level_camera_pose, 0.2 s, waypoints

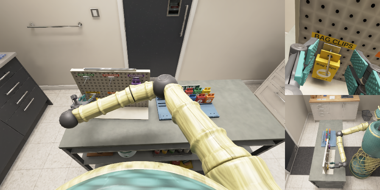R -345 619 553, 3 39 92, 100 0 -3, 56. Base. Camera 796, 0 73 69, 100 0 0
R414655388503539592600500497056 B500500500

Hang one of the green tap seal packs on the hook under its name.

R419651379503541591600500497056
